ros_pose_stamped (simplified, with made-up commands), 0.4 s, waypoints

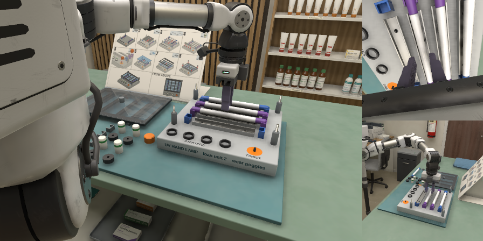R 776 -77 107, 0 0 -100, 100 -1 0, 27. Base. Camera 145 -184 394, 82 32 -48, 36 -93 1
pose: {position: {x: 0.7759, y: -0.0773, z: 0.1074}, orientation: {x: 0.712, y: 0.703, z: 0.000, w: 0.003}}
gripper: {position: 0.0266}
base: {forward: 0.0000, left: 0.0000, turn_left: 0.000}

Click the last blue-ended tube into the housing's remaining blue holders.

pose: {position: {x: 0.7384, y: -0.0070, z: 0.1370}, orientation: {x: 0.712, y: 0.703, z: 0.000, w: 0.002}}
base: {forward: 0.0000, left: 0.0001, turn_left: 0.000}
